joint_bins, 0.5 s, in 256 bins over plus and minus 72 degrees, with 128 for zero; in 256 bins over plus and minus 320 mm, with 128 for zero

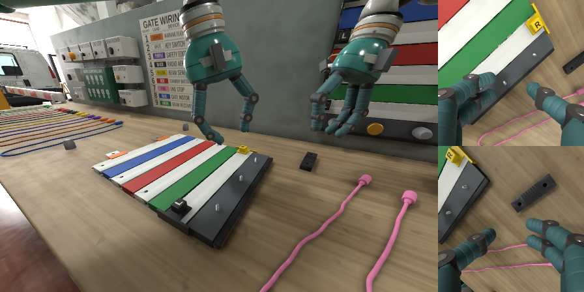R joints 79 63 -56 89 -79 89 -63, 502 -218 965, -8 26 -96, 26 -93 -27, 36, tips 0 -27 146, 12 26 147, -12 26 146. L joints 88 36 -60 93 -96 84 -2, 479 -21 966, 6 -27 -96, 25 -93 27, 37, tips 0 28 146, 12 -26 147, -12 -26 147. Torso joints 471. Base. Head 0 24. Camera 200 0 1056, 91 0 -41, 0 -100 0

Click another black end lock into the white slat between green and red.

128 128 128 128 128 128 128 74 128 128 128 128 128 128 128 128 128 128 128 128 128 128 128 128 75 128 128 128 128 128 128 128 128 128 128 125 118 121 128 128
